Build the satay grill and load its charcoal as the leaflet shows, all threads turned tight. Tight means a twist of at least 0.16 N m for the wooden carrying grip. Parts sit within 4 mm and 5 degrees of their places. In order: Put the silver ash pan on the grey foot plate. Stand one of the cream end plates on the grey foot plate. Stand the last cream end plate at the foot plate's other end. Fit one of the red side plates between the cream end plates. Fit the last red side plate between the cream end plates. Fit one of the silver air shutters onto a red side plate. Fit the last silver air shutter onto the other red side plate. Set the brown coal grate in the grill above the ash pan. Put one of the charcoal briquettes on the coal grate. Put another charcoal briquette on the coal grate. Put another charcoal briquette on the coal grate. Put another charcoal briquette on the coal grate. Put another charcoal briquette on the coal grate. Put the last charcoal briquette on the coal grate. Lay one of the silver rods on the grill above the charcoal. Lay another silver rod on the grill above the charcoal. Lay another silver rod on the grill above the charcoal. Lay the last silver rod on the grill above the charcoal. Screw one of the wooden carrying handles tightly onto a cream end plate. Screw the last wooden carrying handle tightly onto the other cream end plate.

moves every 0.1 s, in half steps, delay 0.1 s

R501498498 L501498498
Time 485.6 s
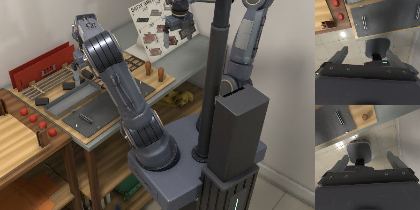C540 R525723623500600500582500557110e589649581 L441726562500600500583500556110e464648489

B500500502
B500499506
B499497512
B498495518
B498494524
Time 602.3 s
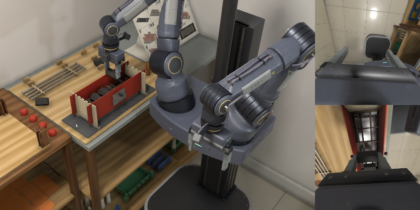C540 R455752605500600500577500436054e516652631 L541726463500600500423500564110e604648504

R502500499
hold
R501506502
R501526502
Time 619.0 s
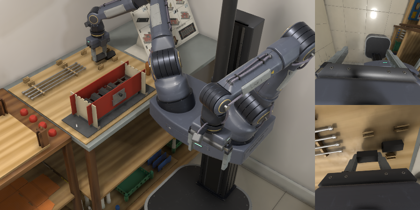C540 R432776678500600500566500575054e503683664 L541726463500600500423500564110e604648504

R533426434500452500500e547450469
R539436422500444500500e550458470
R541446418500442500500e549466473
R543454413499440498500e549474477
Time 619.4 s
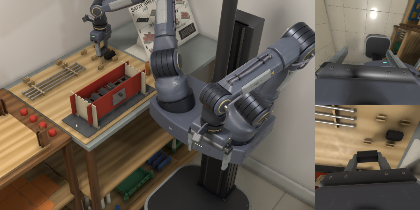C540 R439761664500600501536500593054e513673658 L541726463500600500423500564110e604648504

R542462416497440499500
R543468413497438499500
R544474415500438500500
R543476413500438500500e536512504
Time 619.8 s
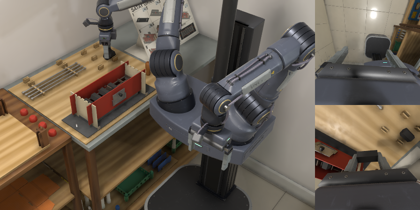C540 R448754646500600500493500600054e522670655 L541726463500600500423500564110e604648504

R543478413499438498500
R540482416497438499500
R540488416497438499500
R540494419498442501500e500522518
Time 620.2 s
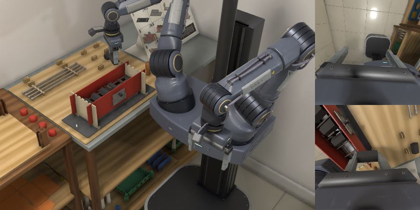C540 R456750628500600500450500587054e527674657 L541726463500600500423500564110e604648504

R537502427500448500500e489520519
R526510446500462500500
R514516470499480498500
R505512488497492499500
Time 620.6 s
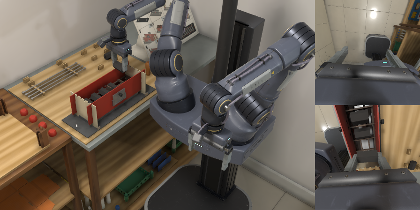C540 R463751615500600501425499566054e525676659 L541726463500600500423500564110e604648504

R503506496
hold
R500498500500500500500
R500502500
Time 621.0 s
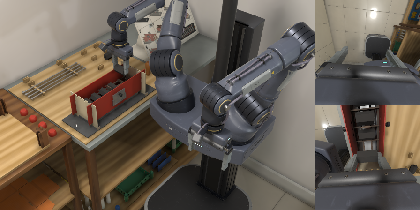C540 R463752614500600500423500564054e524677659 L541726463500600500423500564110e604648504

R500522500
R500546500
R500566500e470492499
R500572500e462492499
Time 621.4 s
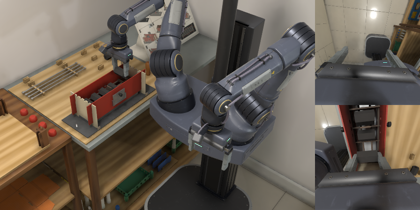C540 R463759614500600500423500564054e521675659 L541726463500600500423500564110e604648504

R502562499e462492497
R502544499e471494497
R501524502e483498497
Re495500498
